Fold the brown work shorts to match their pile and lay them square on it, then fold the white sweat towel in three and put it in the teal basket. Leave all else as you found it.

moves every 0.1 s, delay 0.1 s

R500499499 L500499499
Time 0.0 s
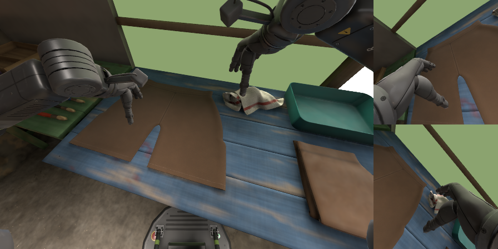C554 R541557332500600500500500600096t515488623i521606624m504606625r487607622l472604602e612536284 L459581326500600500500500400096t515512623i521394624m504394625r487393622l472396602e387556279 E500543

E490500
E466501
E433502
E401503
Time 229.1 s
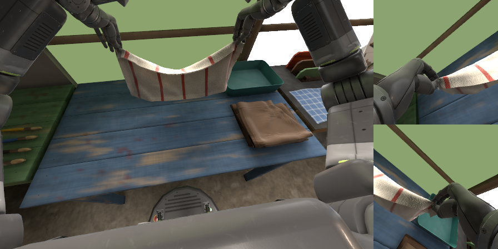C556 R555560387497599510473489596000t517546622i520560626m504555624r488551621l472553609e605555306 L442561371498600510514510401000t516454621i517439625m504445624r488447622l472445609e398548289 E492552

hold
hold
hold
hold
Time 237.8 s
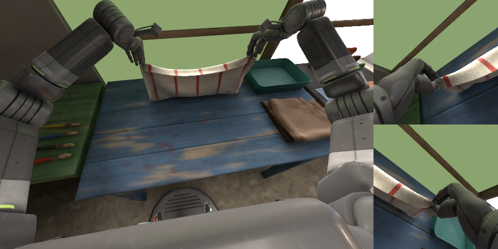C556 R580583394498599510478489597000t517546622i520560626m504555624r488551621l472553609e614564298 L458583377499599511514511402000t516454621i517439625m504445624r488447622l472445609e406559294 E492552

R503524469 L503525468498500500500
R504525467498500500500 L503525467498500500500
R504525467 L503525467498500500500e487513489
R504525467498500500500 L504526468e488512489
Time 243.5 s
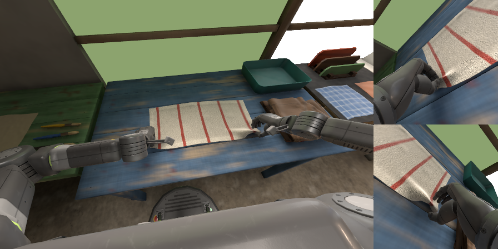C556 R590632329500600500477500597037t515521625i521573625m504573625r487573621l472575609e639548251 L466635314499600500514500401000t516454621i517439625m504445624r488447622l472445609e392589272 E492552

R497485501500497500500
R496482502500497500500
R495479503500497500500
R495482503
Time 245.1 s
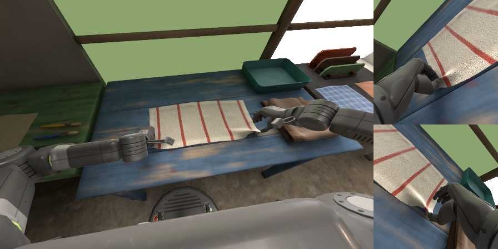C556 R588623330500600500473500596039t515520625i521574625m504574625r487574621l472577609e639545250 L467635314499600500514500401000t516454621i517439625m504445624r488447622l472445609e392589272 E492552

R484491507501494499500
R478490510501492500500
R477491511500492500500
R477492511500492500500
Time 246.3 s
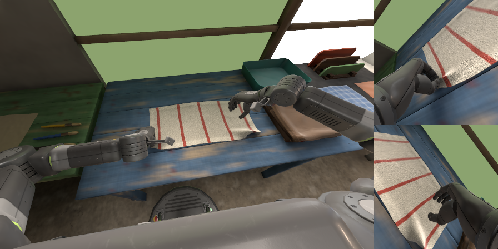C556 R560615344500600500442500582039t515520625i521574625m504574625r487574621l472577609e633568270 L467636314499600500514500401000t516454621i517439625m504445624r488447622l472445609e392589272 E492552

R460497513500488500500
R458499513500487500500
R456499513501487500500
R455499513501487500500
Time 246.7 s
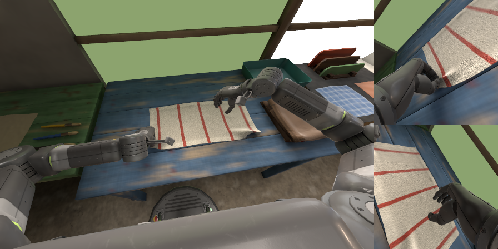C556 R544615349500600500429501570039t515520625i521574625m504574625r487574621l472577609e623577283 L467636314499600500514500401000t516454621i517439625m504445624r488447622l472445609e392589272 E492552

R453500512500487500500
R453501512500487500500
R452500512501487500500e463505530
R452500511501487500500
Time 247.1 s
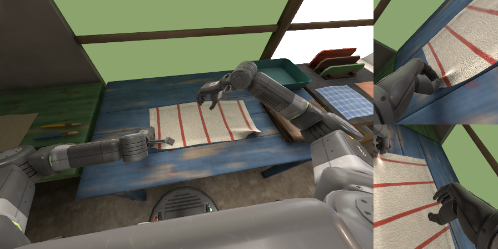C556 R526615355501600500417501556039t515520625i521574625m504574625r487574621l472577609e609583296 L467636314499600500514500401000t516454621i517439625m504445624r488447622l472445609e392589272 E492552

R453501510500486500500 L500499499
R454501509500487500500
R455501508501487500500
R456501507501488501500
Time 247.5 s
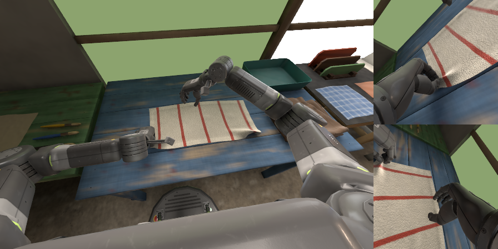C556 R507616359501600500408501540039t515520625i521574625m504574625r487574621l472577609e593584307 L467636313500600500514500401000t516454621i517439625m504445624r488447622l472445609e393589272 E492552

R459502506500488501500
R461501506500489500500
R463502505500489500500
R466504504501489500500
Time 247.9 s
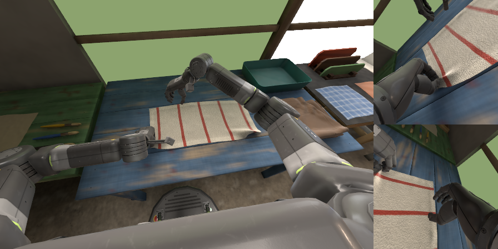C556 R490617362501600500403501524039t515520625i521574625m504574625r487574621l472577609e577583313 L467636313500600500514500401000t516454621i517439625m504445624r488447622l472445609e393589272 E492552

R468507503501490501500
R471508503501491501500
R472510502500492501500
R474512502500493501500
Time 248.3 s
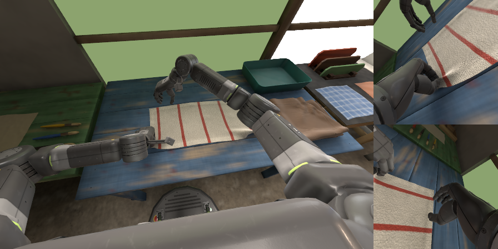C556 R477620363500600500400500510039t515520625i521574625m504574625r487574621l472577609e562582315 L467636313500600500514500401000t516454621i517439625m504445624r488447622l472445609e393589272 E492552

R476513502500493501500
R478512501501493500500
R478512501501493500500
R479512501501493501500e469491499
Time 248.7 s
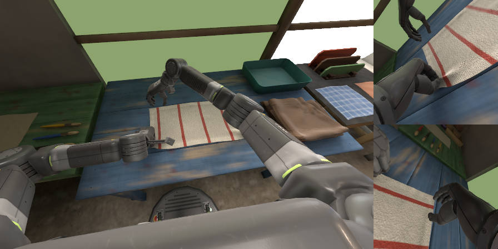C556 R466627364500600500400500499039t515520625i521574625m504574625r487574621l472577609e546581315 L467636313500600500514500401000t516454621i517439625m504445624r488447622l472445609e393589272 E492552

R481511501500494501500e471487499
R489506500 L501499499
hold
hold
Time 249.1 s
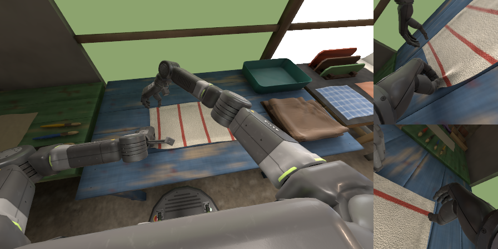C556 R461630365500600500400500493039t515520625i521574625m504574625r487574621l472577609e539578314 L467635313500600500514500401000t516454621i517439625m504445624r488447622l472445609e393589272 E492552

hold
hold
hold
hold
R502499498
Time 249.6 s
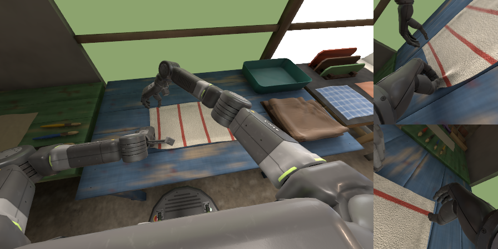C556 R461630365499600500400499493039t515520625i521574625m504574625r487574621l472577609e539578315 L467635313500600500514500401000t516454621i517439625m504445624r488447622l472445609e393589272 E492552

hold
hold
hold
R502501499500499500500
R503505499500498500500
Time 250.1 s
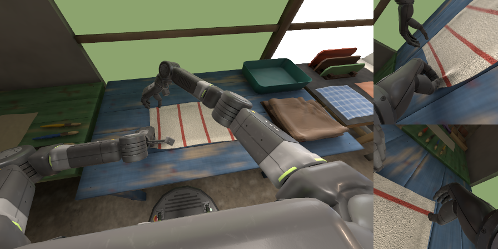C556 R461630364499600500400499493039t515520625i521574625m504574625r487574621l472577609e540578315 L467635313500600500514500401000t516454621i517439625m504445624r488447622l472445609e393589272 E492552

R503508498500498501500e499499500
R503509498500498501500e500499500
R503508499e499499500
R503507499500498500500e498500500
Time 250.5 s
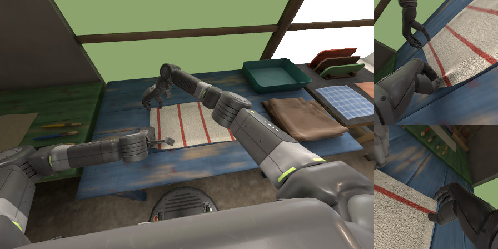C556 R462633364499600500400499491039t515520625i521574625m504574625r487574621l472577609e539578315 L467636313500600500514500401000t516454621i517439625m504445624r488447622l472445609e393589272 E492552

R502503499e498499500
Re498500499
hold
hold
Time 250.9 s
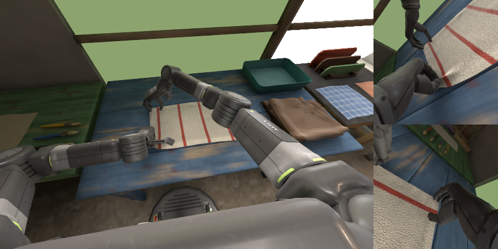C556 R462635364499600500401499489039t515520625i521574625m504574625r487574621l472577609e539578314 L467635313500600500514500401000t516454621i517439625m504445624r488447622l472445609e393589272 E492552

hold
R501500499
R501501499
R501502499
